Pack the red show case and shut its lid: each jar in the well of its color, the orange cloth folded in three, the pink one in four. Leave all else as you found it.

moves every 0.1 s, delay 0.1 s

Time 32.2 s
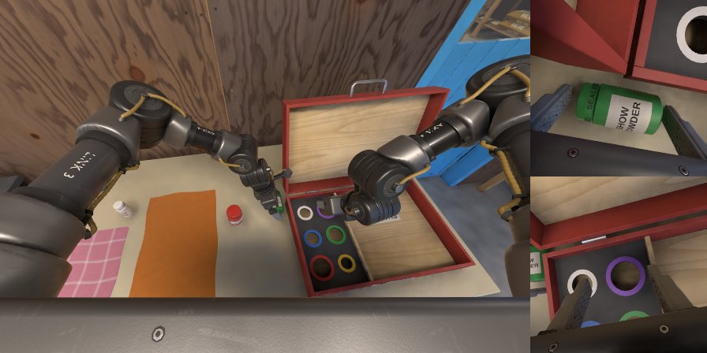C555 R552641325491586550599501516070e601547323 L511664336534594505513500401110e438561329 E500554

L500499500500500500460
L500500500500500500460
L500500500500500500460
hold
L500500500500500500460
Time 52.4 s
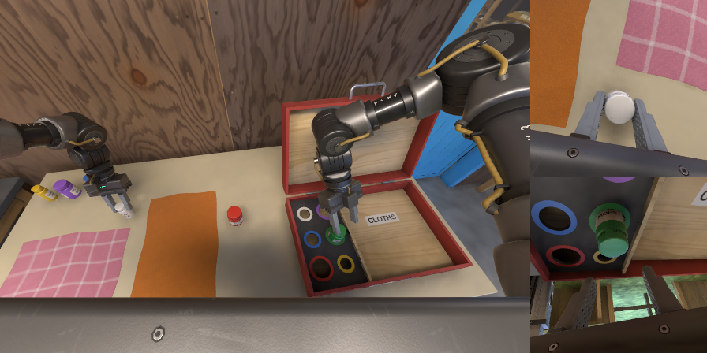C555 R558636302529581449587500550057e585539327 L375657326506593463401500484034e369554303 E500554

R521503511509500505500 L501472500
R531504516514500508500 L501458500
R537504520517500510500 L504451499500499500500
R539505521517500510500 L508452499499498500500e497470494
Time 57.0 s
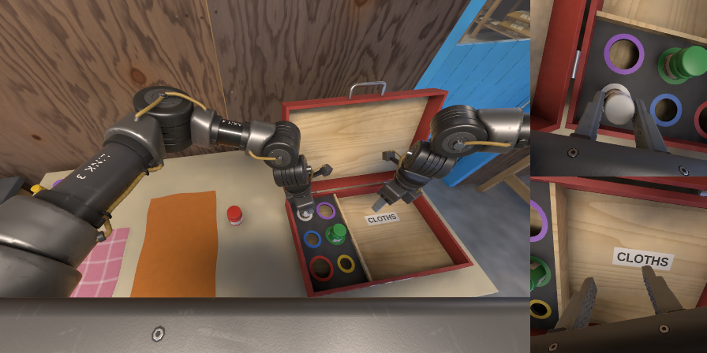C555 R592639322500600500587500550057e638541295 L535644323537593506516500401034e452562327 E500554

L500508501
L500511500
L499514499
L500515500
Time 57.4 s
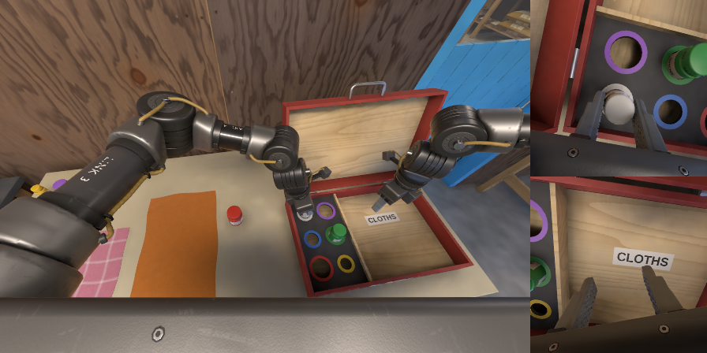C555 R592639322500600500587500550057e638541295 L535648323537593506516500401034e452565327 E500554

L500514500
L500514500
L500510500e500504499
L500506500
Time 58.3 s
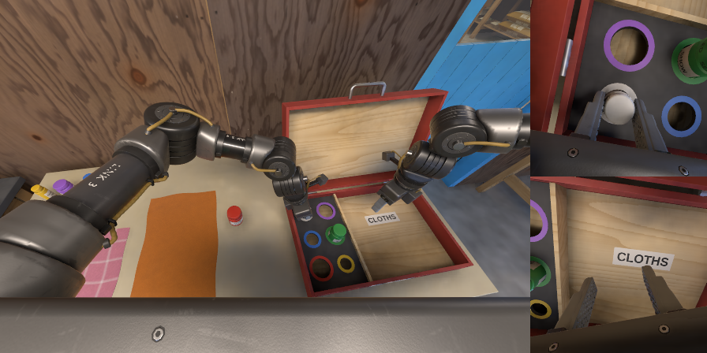C555 R592639322500600500587500550057e638541295 L535655324537593506516500401034e452569326 E500554

hold
L500500500500500500500
hold
hold
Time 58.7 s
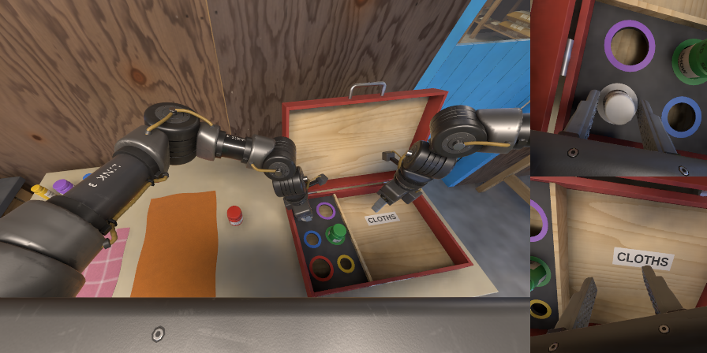C555 R592639322500600500587500550057e638541295 L535655324537593506516500401048e452569326 E500554

hold
L500498500
L500495500
L500486500
L499472500
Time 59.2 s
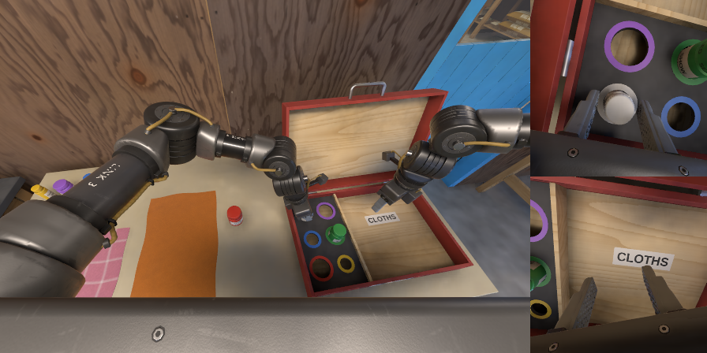C555 R592639322500600500587500550057e638541295 L535654324537593506516500401048e452568326 E500554

L495463501
L487463502500499500500
L474471504500497500500e475477506
L460483506500495500500e460484506
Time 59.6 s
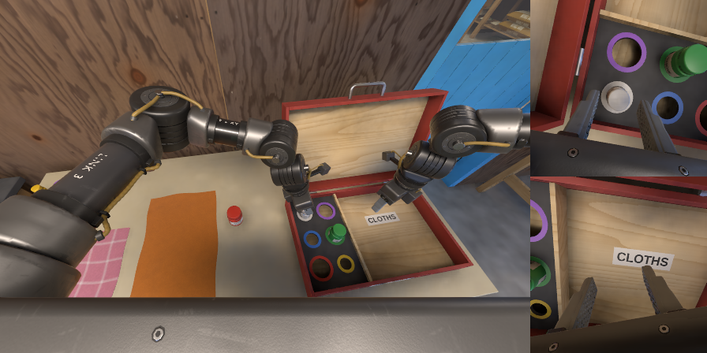C555 R592639322500600500587500550057e638541295 L532640324537593507517500402048e446558329 E500554

L448493508500494500517e449492504
L443499509499494500500e445499500
L440501509499493500500e440499497
L441501509500493500500e442498493
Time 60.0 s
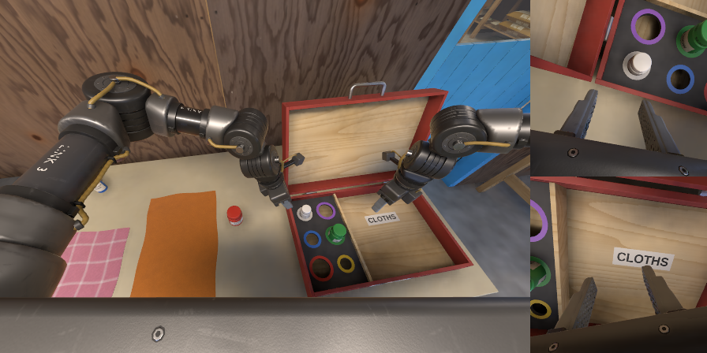C555 R592640322500600500587500550057e638541295 L511637327536593510526500403065e424556329 E500554

L440502509500493500500e440498489
L442501509500494500500
L441501509500494500500
L441501510500493500500
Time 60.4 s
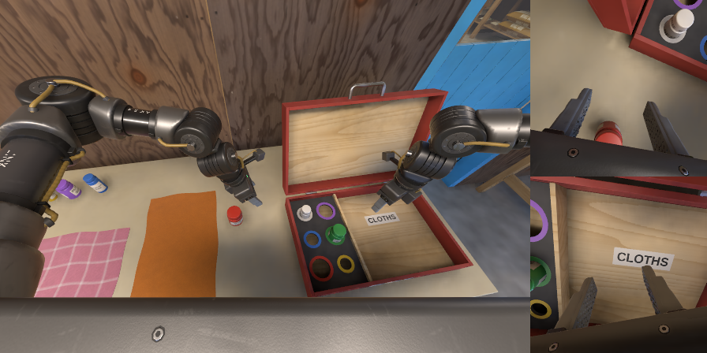C555 R592640322500600500587500550057e638541295 L486637331536593513535500406065e400556323 E500554

L440501510499493500500
L441501509499493501500e450496472
L441501509500493501500e452495469
L442501509500494500500e455496466
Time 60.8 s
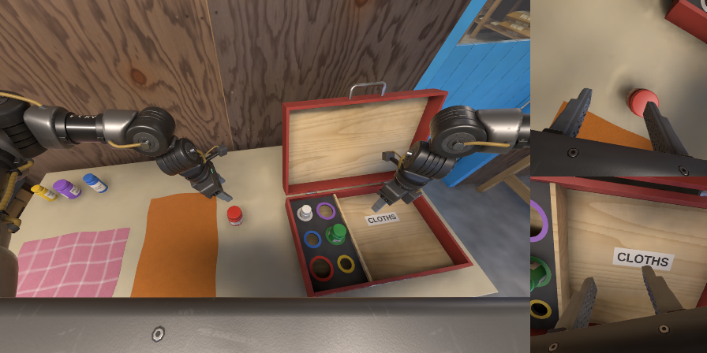C555 R592639322500600500587500550057e638541295 L462638335534593516544500410065e378555311 E500554

L441501509500494500500
L440501510500493500500
L441501509500493500500
L441501509500493500500
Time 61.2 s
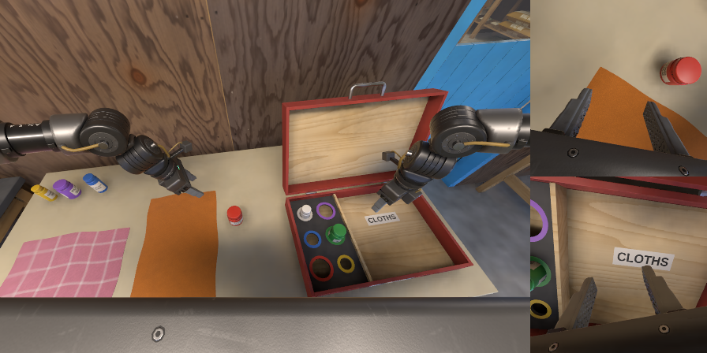C555 R592639322500600500587500550057e638541295 L437638339533593519552499415065e362554295 E500554

L441501509500493500500e475494467
L441501510500493501500e479495469
L441501510500493501500e482496470
L441501509500493500500
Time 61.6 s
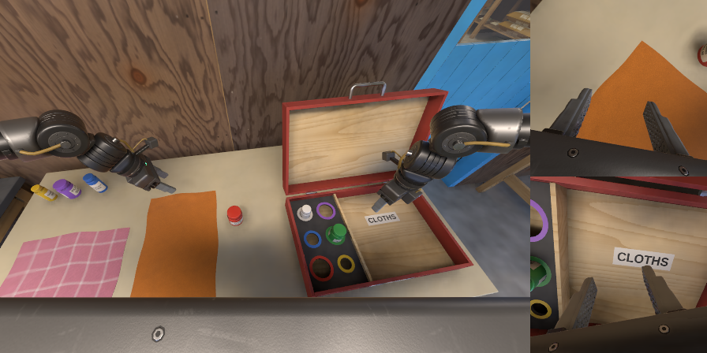C555 R592639322500600500587500550057e638541295 L413638343530593523560500420065e353553282 E500554

L441501509500493500500
L440501509500493500500
L440501509500493501500
L441501509500493501500
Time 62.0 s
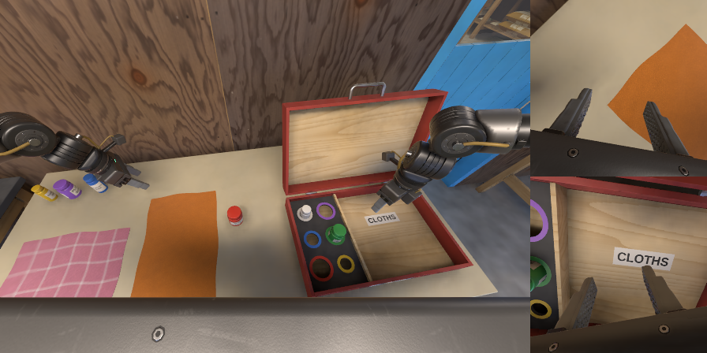C555 R592640322500600500587500550057e638541295 L388639346528592525568499427065e349553274 E500554

L441501510500493500500
L441501510500493500500e500497499
L440501509500493501500
L441500509500493501500
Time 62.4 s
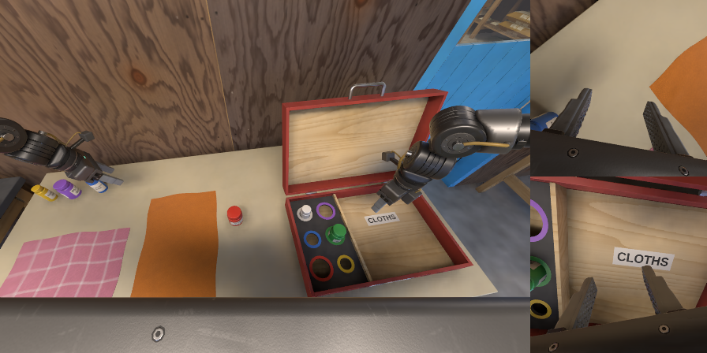C555 R592640322500600500587500550057e638541295 L364640350526593528575499434065e348553273 E500554

L444500509500493500500
L450501508500494500500
L460501506500495501500
L473501505
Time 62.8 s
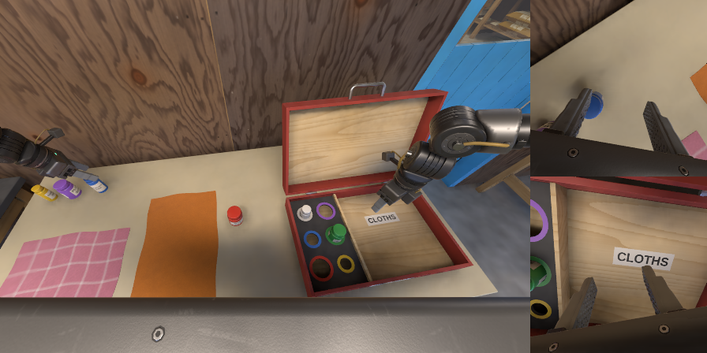C555 R592640322500600500587500550057e638541295 L342640353524593530580499440065e351554279 E500554

L485500503500498501500
hold
hold
hold
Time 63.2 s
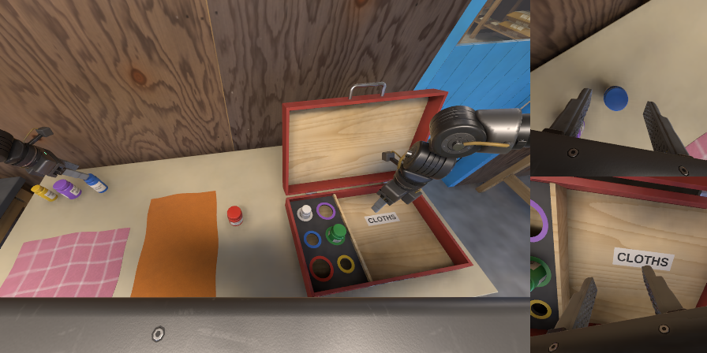C555 R592640322500600500587500550057e638541295 L336640354522593530582499442065e353555282 E500554

L500508501
L501517502
L502525502
L501526502
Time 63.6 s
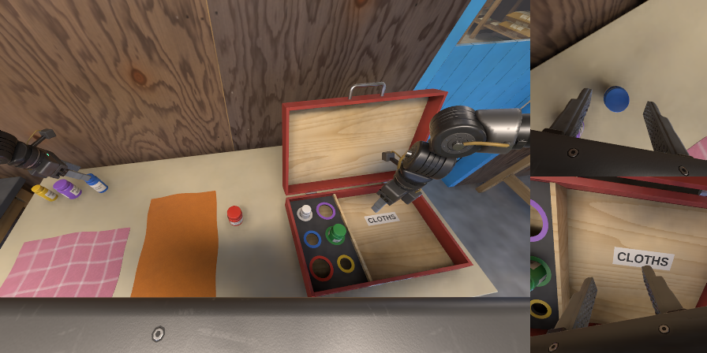C555 R592640322500600500587500550057e638541295 L336644355522593530582499442065e354558284 E500554

L500523501
L500516500
L501508500
L500503500
